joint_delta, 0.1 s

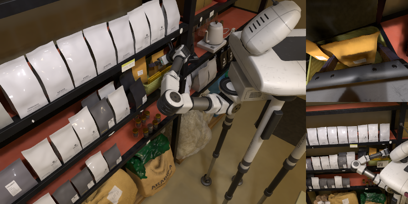R joints -26 109 69 134 -70 -71 -71, 569 -355 1169, 52 -58 -62, -75 -66 -1, 110. Torso joints 675. Camera 674 813 1954, -5 -72 -69, -100 6 0

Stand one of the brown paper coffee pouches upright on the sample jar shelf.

R510496515487513507504500
